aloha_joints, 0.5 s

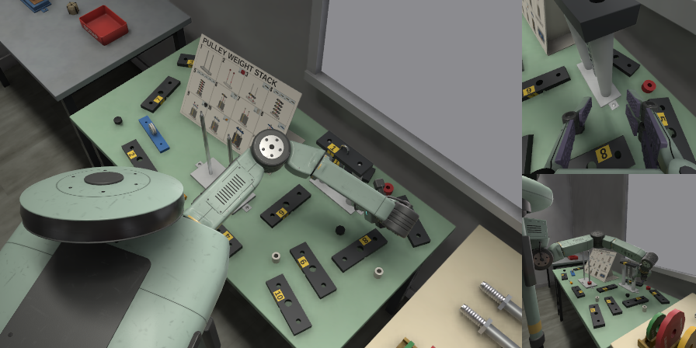R joints 16 105 109 87 104 102 -132, 678 -385 117, 57 38 -73, 54 -84 -1, 56. Torso joints 613. Base. Camera -178 -397 1418, 53 21 -82, 36 -93 -1
[0.283, 1.840, 1.906, 1.522, 1.824, 1.784, -2.308, 0.47, 0.613, 0.000, 0.000, 0.000]

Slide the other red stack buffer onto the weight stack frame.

[0.498, 1.681, 1.981, 0.854, 1.905, 1.604, -1.958, 0.47, 0.613, 0.000, 0.000, 0.000]
